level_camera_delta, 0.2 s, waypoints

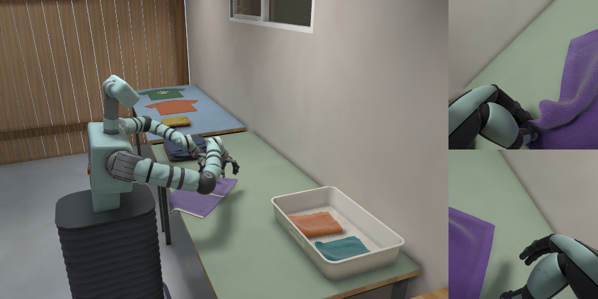R 3 823 1658, -3 100 -3, 80 4 60, 54, tips 13 6 104, 18 73 105, 4 73 105. L -136 899 1894, 0 100 0, -81 0 -59, 0, tips 12 -25 104, 18 -38 104, 3 -38 105. Base. Camera 939, -1 38 92, 100 3 0

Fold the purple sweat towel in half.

R509505513500499500501t500499500i500500500m500500500 L515500504501501500499t503469486i496518489m501510494 B500500500
